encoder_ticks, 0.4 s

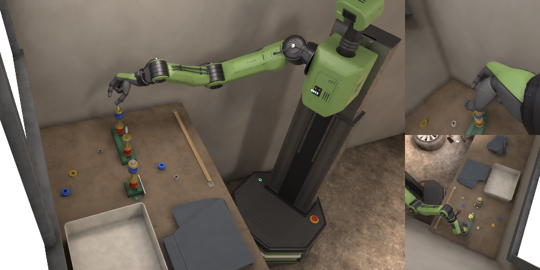R joints 41 42 74 -82 93, 615 -593 1028, 60 -9 -80, -16 -99 0, 21, tips 15 21 124, 16 70 125, 6 43 73, -10 40 65. Torso joints 687. Base. Camera 1345 343 2109, -56 -39 -73, -66 75 11
2509,2531,2896,1119,3108,21,15,21,124,16,70,125,6,43,73,-10,40,65,687,0,0,2048

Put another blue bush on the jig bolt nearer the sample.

2510,2531,2892,1121,3106,28,15,17,125,15,77,126,6,43,75,-10,40,67,687,94,-3,2009
